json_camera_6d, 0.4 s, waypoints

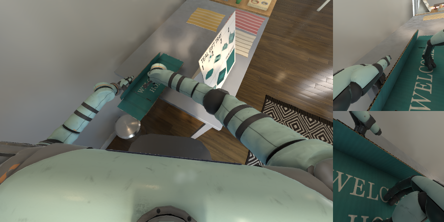R -89 -181 712, 0 39 92, -42 -83 35, 37, tips 13 15 105, 18 64 105, 3 65 105. L -207 -141 681, 52 20 83, 26 89 -37, 0, tips 54 -81 67, 20 -67 88, 4 -70 93. Base. Head 6 63. Camera 1400, -1 -39 -92
{"right": {"position": [-0.089, -0.181, 0.712], "rotation": [-0.906, 0.391, -0.161, -0.422, -0.835, 0.353], "gripper": 0.037, "thumb": [0.013, 0.015, 0.105], "index": [0.018, 0.064, 0.105], "middle": [0.003, 0.065, 0.105]}, "left": {"position": [-0.207, -0.141, 0.681], "rotation": [0.814, -0.413, -0.408, 0.264, 0.889, -0.374], "gripper": 0.000, "thumb": [0.054, -0.081, 0.067], "index": [0.020, -0.067, 0.088], "middle": [0.004, -0.070, 0.093]}, "base": [0.000, 0.000, 0.000], "head": [0.099, 1.100]}

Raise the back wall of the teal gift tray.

{"right": {"position": [-0.087, -0.178, 0.719], "rotation": [-0.907, 0.391, -0.159, -0.422, -0.837, 0.349], "gripper": 0.023, "thumb": [0.015, 0.021, 0.104], "index": [0.018, 0.064, 0.105], "middle": [0.003, 0.064, 0.105]}, "left": {"position": [-0.237, -0.158, 0.693], "rotation": [0.815, -0.414, -0.406, 0.265, 0.888, -0.375], "gripper": 0.000, "thumb": [0.054, -0.081, 0.067], "index": [0.020, -0.068, 0.088], "middle": [0.004, -0.070, 0.094]}, "base": [0.000, 0.000, -0.001], "head": [0.098, 1.093]}
